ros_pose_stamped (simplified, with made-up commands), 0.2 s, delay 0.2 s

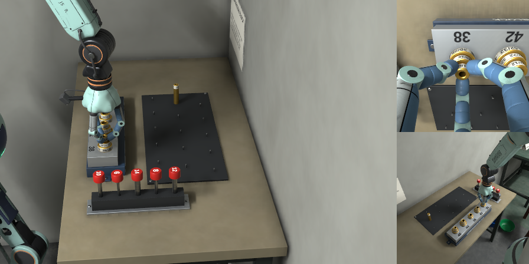R 384 36 93, 0 0 -100, 14 99 0, 13, tips 0 -15 146, 12 7 146, -13 7 146. Base. Camera 1002 -1280 1028, -22 81 -54, 96 27 1
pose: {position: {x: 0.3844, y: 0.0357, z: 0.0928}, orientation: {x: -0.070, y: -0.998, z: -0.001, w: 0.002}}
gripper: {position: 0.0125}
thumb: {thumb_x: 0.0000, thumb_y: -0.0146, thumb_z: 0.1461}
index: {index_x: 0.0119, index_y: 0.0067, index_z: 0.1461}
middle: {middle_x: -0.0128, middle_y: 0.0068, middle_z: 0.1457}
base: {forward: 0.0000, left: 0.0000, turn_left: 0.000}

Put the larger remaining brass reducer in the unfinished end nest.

pose: {position: {x: 0.3843, y: 0.0356, z: 0.0958}, orientation: {x: -0.070, y: -0.998, z: -0.001, w: 0.001}}
gripper: {position: 0.0003}
thumb: {thumb_x: 0.0000, thumb_y: -0.0126, thumb_z: 0.1451}
index: {index_x: 0.0089, index_y: 0.0057, index_z: 0.1451}
middle: {middle_x: -0.0108, middle_y: 0.0048, middle_z: 0.1447}
